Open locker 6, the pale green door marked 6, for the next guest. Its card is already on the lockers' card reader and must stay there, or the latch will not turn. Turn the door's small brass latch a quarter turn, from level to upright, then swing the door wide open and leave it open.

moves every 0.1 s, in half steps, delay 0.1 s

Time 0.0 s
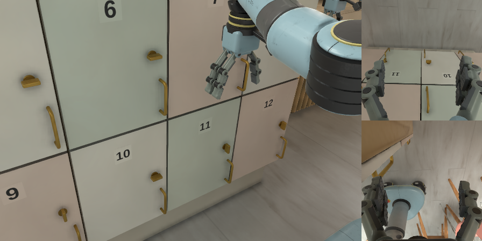C534 R647600566500600500584500554104e688567501 L530586416500600501416500446104e550538339

hold
L492500505504506508500
L479500518507514522500
L466500530510522536500
L454500538515530546492
L450500543515536550500
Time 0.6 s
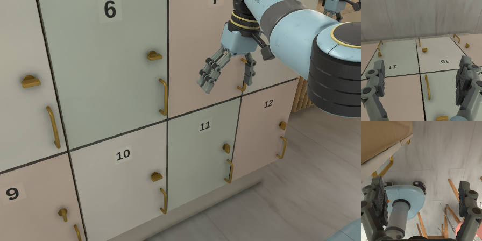C534 R647600566500600500584500554104e688567501 L523586422476597510411482459104e550536337

L449498545513540552481
L449498545513542552500
L451498546511542551484
R503498499 L457498548510542548500
L456498545510542548477
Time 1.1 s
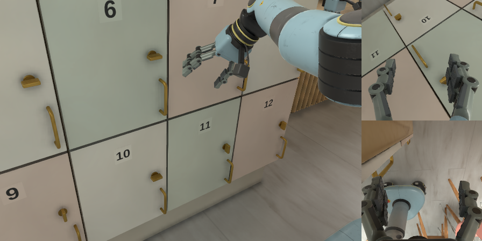C534 R647600566500600500584500554104e688567501 L509586433443575534418443489071e551536335

R500498500 L454496545513542552500
L456496545514540554481
L458498544516534555500
L458496544517530557494
L465496538513528556500
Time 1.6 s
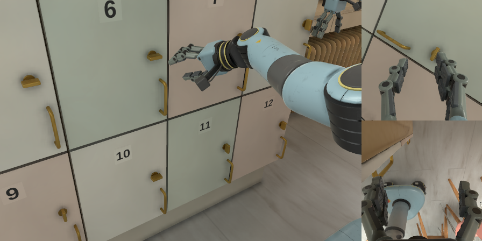C534 R647599566500600500584500554104e688567502 L497585445431537563455411503044e559555333

L472498530504522553500
L481500523499518544500
L487500517496514535500
L492500510496508522500
L497498503498502510500
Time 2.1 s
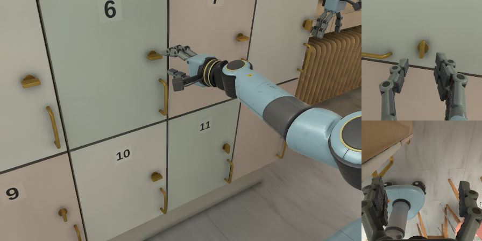C534 R647599566500600500584500554104e688567502 L492585451433513573491401509044e566570338

hold
hold
L499500502500500500486
L489502513
L476504523
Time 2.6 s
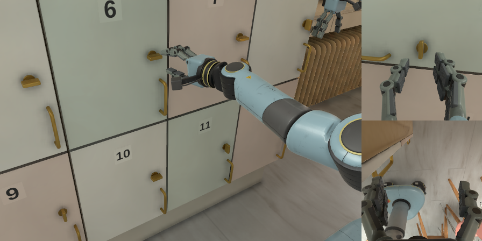C534 R647599566500600500584500554104e688567501 L491585452433512573492401509032e567572340

L469504531500502500500
L468504535500504500500
L471504532
L475502527500502500496
L482502521
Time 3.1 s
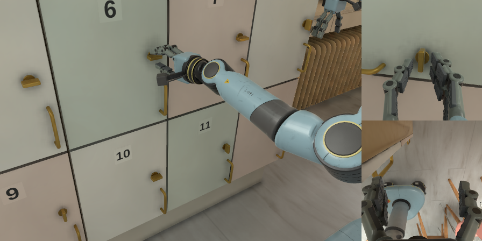C534 R647599566500600500584500554104e688567501 L483586461435512575492401509030e568579354

L488500515
L495500507
L499500502
hold
L500498500500500500474
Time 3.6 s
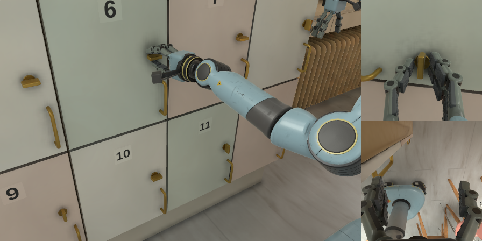C534 R647599566500600500584500554104e688567501 L481587464435512575492401509026e568580357

hold
hold
hold
hold
hold
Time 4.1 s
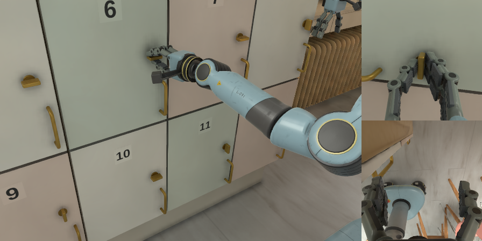C534 R647600566500600500584500554104e688567502 L481587464435513575492401510011e568580357

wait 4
L501496498
hold
hold
L501496498483502522500
L501496498464506544500
L501496498447512562500
L501496496436514575500
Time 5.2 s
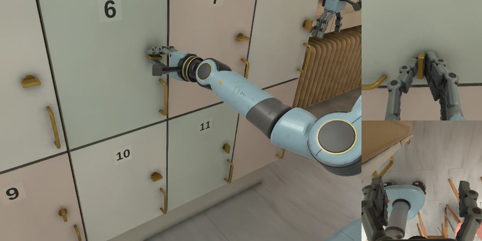C534 R647600566500600500584500554104e688567501 L481587464435513575519407532011e568580357

L501496496432514581500
L501496498432514581500
L501496498435512578500
L499496497440512571500
L499498497449510558500
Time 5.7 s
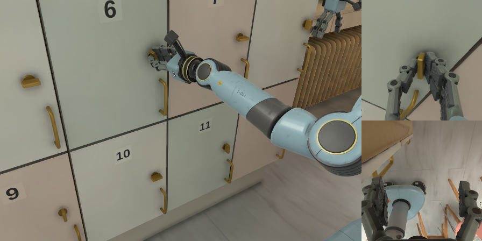C534 R647600566500600500584500554104e688567501 L481587464435512575571474565011e568580357

L499498497463506544500
L499498497480504525500
hold
hold
hold
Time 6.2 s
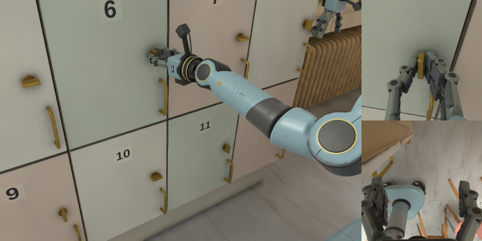C534 R647600566500600500584500554104e688567502 L481587464436512576576500565011e567580357

L501498498500500500500
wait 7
L501498498500500500519
hold
hold
hold
hold
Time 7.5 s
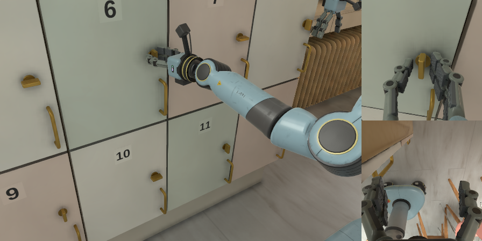C534 R647600566500600500584500554104e688567501 L481586463436512576576500565030e567580357

hold
L503500497500500500504
L514500484497498501500
L528506470
L542522462497496497500
L547540464496494494500
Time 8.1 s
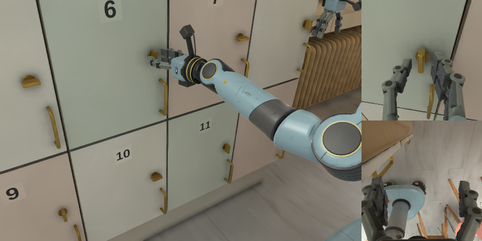C534 R647600566500600500584500554104e688567502 L486588459435513574575501566034e569578349

L544556474493490491500
L533570485490488488500
L520576497490488488500
L510580508489488490500
L496576522493490491500
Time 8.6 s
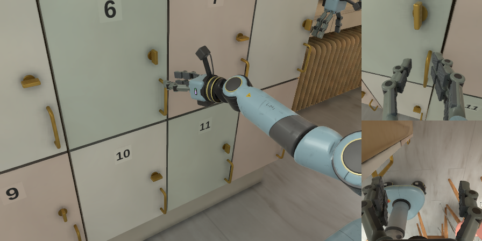C534 R647599566500600500584500554104e688567501 L495606455429525566568500573034e579587350

L484566532494494493500
L475550533
L472534530498498499494
L476520525
L482510519
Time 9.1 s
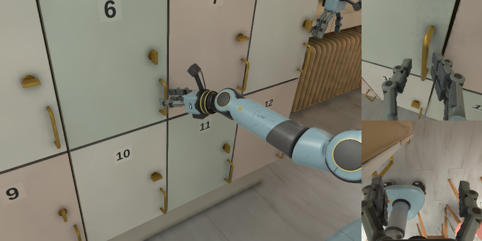C534 R647599566500600500584500554104e688567501 L489620463428530562565500576029e581593367

L490504509
hold
hold
L499496497500500500472
hold
